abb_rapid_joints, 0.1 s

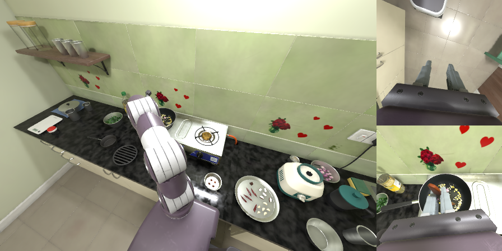R joints 38 12 50 66 -80 31 -76, 433 -627 341, 17 -79 -59, -98 -22 1, 12. L joints 6 10 35 109 0 22 0, 389 221 205, 7 1 -100, -11 99 0, 39. Torso joints 810. Base. Head -69 46. Camera -29 -75 867, 25 -65 -72, -93 -36 0
T_ROB_R: MoveAbsJ [38.3,12.0,50.1,65.5,-80.0,31.0,-76.3], vmax, fine, tool0;
T_ROB_R: g_MoveTo 11.9;
T_ROB_L: MoveAbsJ [5.6,10.0,35.2,109.0,0.1,21.6,0.4], vmax, fine, tool0;
T_ROB_L: g_MoveTo 39.2;
Set_torso [809.7];
Set_base [0.0,0.0,0.0];
Set_head [-68.7,45.7];

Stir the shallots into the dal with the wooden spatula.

T_ROB_R: MoveAbsJ [38.6,12.5,49.7,65.6,-79.1,30.6,-76.9], vmax, fine, tool0;
T_ROB_R: g_MoveTo 0.0;
T_ROB_L: MoveAbsJ [5.5,10.0,35.2,109.0,0.0,21.6,0.5], vmax, fine, tool0;
Set_base [0.1,0.0,0.0];
Set_head [-68.6,45.7];
